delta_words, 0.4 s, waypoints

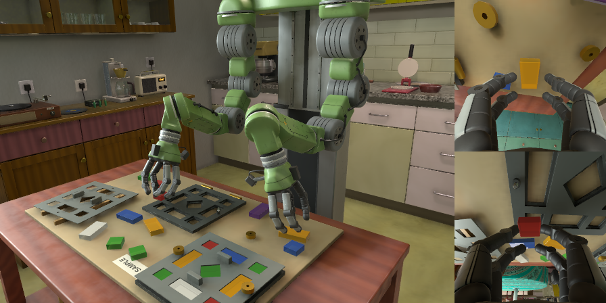R -217 415 939, -25 91 -32, 79 1 -61, 31, tips 18 -24 146, 18 23 146, -18 15 144, -18 -15 144. L 150 428 769, 30 94 -17, 49 0 87, 45, tips 18 31 147, 18 -30 147, -18 -30 147, -18 30 147. Base. Camera 480, -1 30 95, 100 3 0

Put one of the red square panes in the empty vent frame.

R right 78 near 78 cw 3 close 16t500511497i500484495m500492498r500508498 L right 0 open 1t500501500i500500500m500500500r500500500 B500500500
